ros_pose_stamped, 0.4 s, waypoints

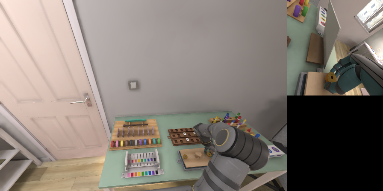R 314 -310 62, 0 0 -100, -63 -77 0, 23, tips 12 18 105, 18 55 106, 3 52 106. Base. Camera 28 150 724, 84 -8 -53, -9 -100 0
pose: {position: {x: 0.3135, y: -0.3101, z: 0.0617}, orientation: {x: 0.942, y: -0.336, z: 0.001, w: 0.000}}
gripper: {position: 0.0231}
thumb: {thumb_x: 0.0122, thumb_y: 0.0182, thumb_z: 0.1047}
index: {index_x: 0.0179, index_y: 0.0554, index_z: 0.1055}
middle: {middle_x: 0.0030, middle_y: 0.0523, middle_z: 0.1056}
base: {forward: 0.0000, left: 0.0000, turn_left: 0.000}

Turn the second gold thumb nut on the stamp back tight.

pose: {position: {x: 0.3129, y: -0.3097, z: 0.0614}, orientation: {x: 0.854, y: -0.521, z: 0.002, w: 0.001}}
gripper: {position: 0.0056}
thumb: {thumb_x: 0.0132, thumb_y: 0.0310, thumb_z: 0.1017}
index: {index_x: 0.0179, index_y: 0.0473, index_z: 0.1035}
middle: {middle_x: 0.0040, middle_y: 0.0499, middle_z: 0.1037}
base: {forward: 0.0000, left: 0.0001, turn_left: 0.000}
